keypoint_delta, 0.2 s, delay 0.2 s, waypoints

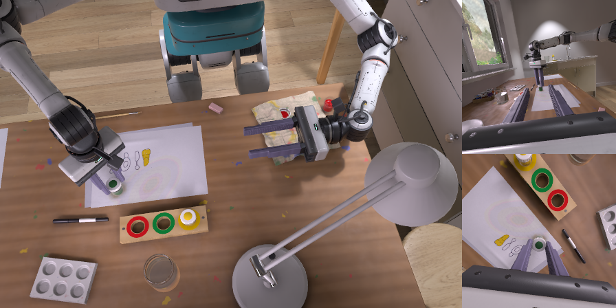R -302 829 374, 0 100 0, -66 0 -75, 35. L 40 745 437, -98 0 -17, -17 0 98, 51. Base. Camera 1629, -1 88 48, 100 1 0

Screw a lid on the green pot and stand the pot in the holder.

R500506500495500491505500508 L500499501499502499500500499 B499500500
